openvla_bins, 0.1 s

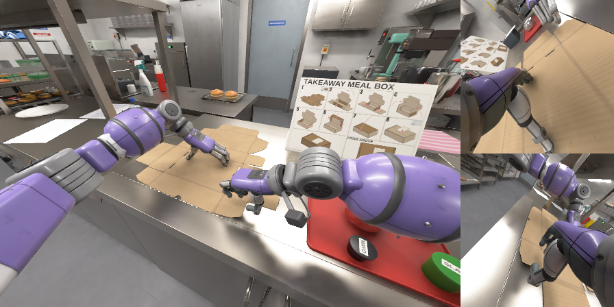R 22 134 413, -17 73 66, -83 -47 30, 28, tips 16 17 107, 16 77 108, 6 43 74, -10 40 66. L -89 35 592, 6 71 70, -97 -12 21, 96, tips 13 31 111, 20 -121 113, 4 -122 114, -13 -125 110. Base. Head 13 36. Camera 1271, 0 -81 -58

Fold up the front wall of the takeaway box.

126 132 132 127 129 126 75 128 128 128 128 128 128 128 128 128 128 128 128 128 128 128 128 128 128 255 128 128 128 128 128 128 128 128 128 128 128 128 128 128 128 128 128
